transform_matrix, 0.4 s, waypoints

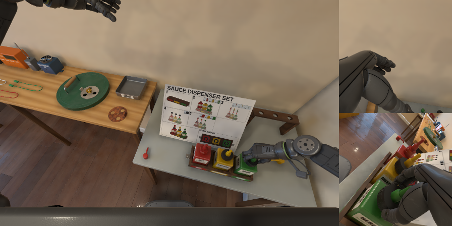R 315 -351 146, -1 0 -100, 27 96 0, 40, tips 12 14 104, 20 67 105, 5 67 105, -8 34 53, -18 33 48. L 562 142 611, 7 -81 -58, -99 -11 2, 81, tips 13 10 103, 18 -89 104, 3 -89 105, -11 -90 102, -24 -88 86. Base. Head 0 55. Camera 126 -1 768, 57 0 -82, 0 -100 0
right matrix: -0.963 0.270 -0.005 0.315 0.270 0.963 -0.002 -0.351 0.005 -0.003 -1.000 0.146; gripper: 0.040; thumb: 0.012 0.014 0.104; index: 0.020 0.067 0.105; middle: 0.005 0.067 0.105; ring: -0.008 0.034 0.053; little: -0.018 0.033 0.048
left matrix: 0.080 -0.994 0.074 0.562 -0.579 -0.107 -0.808 0.142 0.811 0.022 -0.584 0.611; gripper: 0.081; thumb: 0.013 0.010 0.103; index: 0.018 -0.089 0.104; middle: 0.003 -0.089 0.105; ring: -0.011 -0.090 0.102; little: -0.024 -0.088 0.086
base: 0.000 0.000 0.000
head: 0.001 0.960

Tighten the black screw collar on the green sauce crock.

right matrix: -0.522 0.853 -0.003 0.315 0.853 0.522 0.001 -0.349 0.002 -0.002 -1.000 0.146; gripper: 0.025; thumb: 0.015 0.043 0.096; index: 0.018 0.049 0.102; middle: 0.005 0.051 0.101; ring: -0.008 0.034 0.050; little: -0.017 0.033 0.045
left matrix: 0.080 -0.994 0.075 0.561 -0.580 -0.107 -0.808 0.143 0.811 0.021 -0.585 0.611
